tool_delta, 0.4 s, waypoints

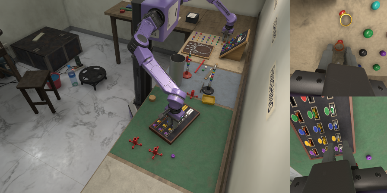R 143 847 636, 0 100 0, 73 0 -69, 20. L 751 918 1676, 0 100 0, -81 0 58, 29. Base. Camera 930, -1 70 71, 100 1 0

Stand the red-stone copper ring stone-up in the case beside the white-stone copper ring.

R500500500 L500500500500500500471
